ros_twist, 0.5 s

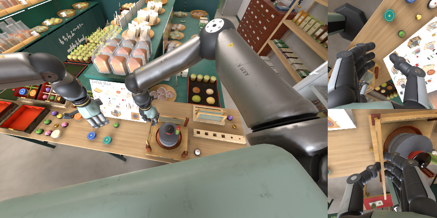R 439 1 214, -4 -11 -99, -35 -93 11, 0, tips 0 -10 144, 23 8 146, 0 8 146, -23 8 146. L 446 252 307, -1 -1 -100, 94 34 -1, 31, tips 0 25 145, 23 -24 146, 0 -24 146, -23 -23 146. Base. Camera 125 -12 805, 54 -11 -83, -19 -98 0

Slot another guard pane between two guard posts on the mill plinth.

right_twist: {linear: {x: 0.000, y: -0.001, z: -0.098}, angular: {x: 0.00, y: 0.01, z: 0.00}}
right_gripper: {position: 0.000}
right_thumb: {thumb_x: 0.000, thumb_y: 0.000, thumb_z: 0.000}
right_index: {index_x: 0.000, index_y: 0.000, index_z: 0.000}
right_middle: {middle_x: 0.000, middle_y: 0.000, middle_z: 0.000}
right_ring: {ring_x: 0.000, ring_y: 0.000, ring_z: 0.000}
left_twist: {linear: {x: 0.000, y: 0.000, z: 0.000}, angular: {x: 0.00, y: 0.00, z: 0.00}}
left_gripper: {position: 0.031}
left_thumb: {thumb_x: 0.000, thumb_y: 0.000, thumb_z: 0.000}
left_index: {index_x: 0.000, index_y: 0.000, index_z: 0.000}
left_middle: {middle_x: 0.000, middle_y: 0.000, middle_z: 0.000}
left_ring: {ring_x: 0.000, ring_y: 0.000, ring_z: 0.000}
cmd_vel: {linear: {x: 0.000, y: 0.000}, angular: {z: 0.000}}
